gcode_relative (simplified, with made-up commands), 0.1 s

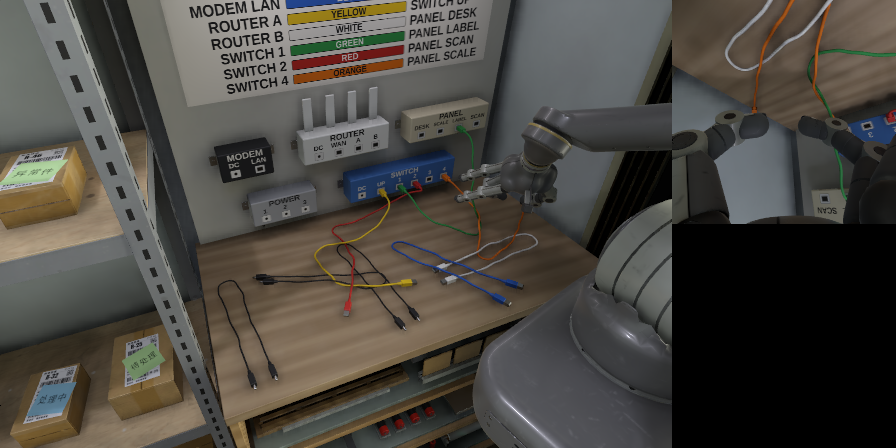R 478 -388 140, 37 -36 -86, 78 62 7, 29, tips 0 -28 158, 30 125 157, 0 25 160, -30 125 157. Base. Camera 2 438 711, 68 -44 -59, -56 -82 -4

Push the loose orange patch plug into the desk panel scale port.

G91 G1 X-5.0 Y-24.3 Z-1.3 A0.0 B0.0 C-4.5 S29.0
